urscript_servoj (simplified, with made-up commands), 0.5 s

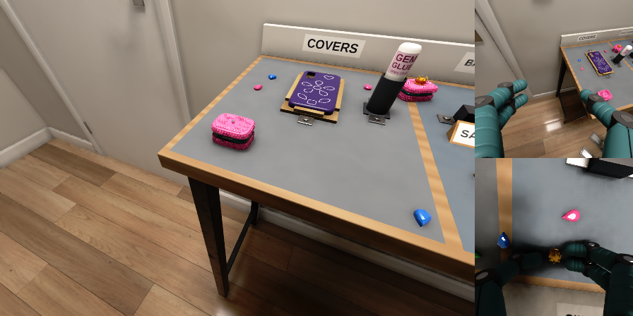R joints 52 82 -58 67 -85 73 103, 442 -584 1, 2 0 -100, 30 95 1, 28, tips 0 -23 129, 12 22 130, -12 21 131. L joints 54 75 -28 114 -90 57 -88, 518 194 249, 52 -56 -64, -73 -68 1, 75, tips 0 46 146, 12 -45 147, -12 -45 147. Torso joints 484. Base. Head -6 45. Camera 189 -8 192, 71 -7 -70, -10 -99 0
right: servoj([0.9004, 1.4332, -1.0134, 1.1730, -1.4784, 1.2713, 1.8029])
right: rq_move(199)
right: set_thumb([0.000, -0.023, 0.129])
right: set_index([0.012, 0.022, 0.130])
right: set_middle([-0.012, 0.021, 0.131])
left: servoj([0.9493, 1.3084, -0.4825, 1.9878, -1.5733, 0.9934, -1.5371])
left: rq_move(104)
left: set_thumb([0.000, 0.046, 0.146])
left: set_index([0.012, -0.045, 0.147])
left: set_middle([-0.012, -0.045, 0.147])
set_torso([0.484])
set_base([0.000, 0.000, 0.0000])
set_head([-0.1008, 0.7806])

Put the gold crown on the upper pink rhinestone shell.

right: servoj([0.8983, 1.4310, -1.0139, 1.1711, -1.4792, 1.2677, 1.8018])
right: rq_move(217)
right: set_thumb([0.000, -0.018, 0.130])
right: set_index([0.012, 0.018, 0.131])
right: set_middle([-0.012, 0.016, 0.131])
left: rq_move(103)
left: set_index([0.012, -0.046, 0.147])
left: set_middle([-0.012, -0.046, 0.147])
set_base([0.000, 0.000, 0.0002])
set_head([-0.0990, 0.7800])
